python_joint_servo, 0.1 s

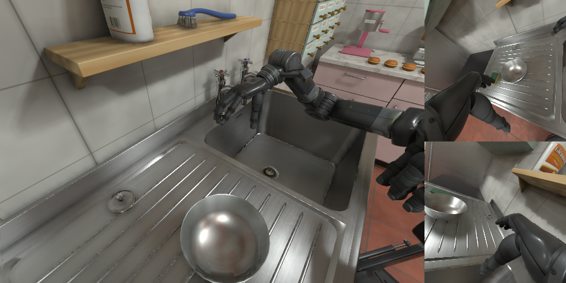R joints 65 64 -19 97 85 -69 6, 569 -360 1033, 30 31 -90, 89 25 38, 96, tips 15 -12 123, 21 106 124, 4 106 125, -13 107 122, -28 104 102. L joints 130 9 -63 87 82 -115 75, 437 -22 1185, 0 0 -100, -100 0 0, 96, tips 15 12 123, 21 -106 124, 4 -106 125, -13 -107 122, -28 -104 102. Torso joints 179. Camera 709 82 1347, -11 -76 -65, -99 13 2
right.servo_j([1.126, 1.120, -0.325, 1.692, 1.480, -1.206, 0.102])
right.gripper.move(0.096)
right.move_thumb(0.015, -0.012, 0.123)
right.move_index(0.021, 0.106, 0.124)
right.move_middle(0.004, 0.106, 0.125)
right.move_ring(-0.013, 0.107, 0.122)
right.move_little(-0.028, 0.104, 0.102)
left.servo_j([2.277, 0.154, -1.102, 1.520, 1.424, -2.013, 1.308])
left.gripper.move(0.096)
left.move_thumb(0.015, 0.012, 0.123)
left.move_index(0.021, -0.106, 0.124)
left.move_middle(0.004, -0.106, 0.125)
left.move_ring(-0.013, -0.107, 0.122)
left.move_little(-0.028, -0.104, 0.102)
torso.move(0.179)

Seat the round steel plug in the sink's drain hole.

right.servo_j([1.187, 0.980, -0.412, 1.614, 1.335, -1.152, 0.090])
